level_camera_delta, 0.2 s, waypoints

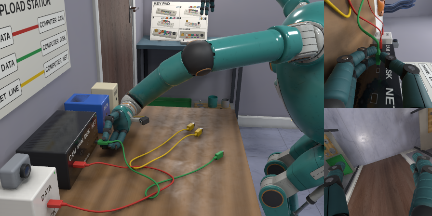R 229 175 1695, 0 100 0, -39 0 -92, 126, tips 0 -75 146, 12 74 147, -12 74 147. L -146 420 797, -25 11 -96, -12 -99 -9, 3, tips 0 10 145, 12 -10 146, -12 -9 147. Base. Camera 474, 0 38 93, 100 -1 0

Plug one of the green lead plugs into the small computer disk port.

L495501502500500501497t500485493i500512495m500514494
